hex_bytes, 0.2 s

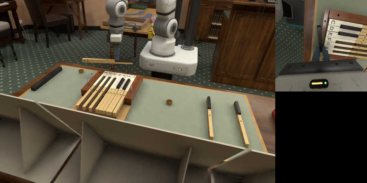R -83 393 896, 1 100 -1, 0 -1 -100, 10. Base. Camera 529, 2 55 83, 100 -4 0

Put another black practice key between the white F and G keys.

7C794F7957E87E8505FFA800800800
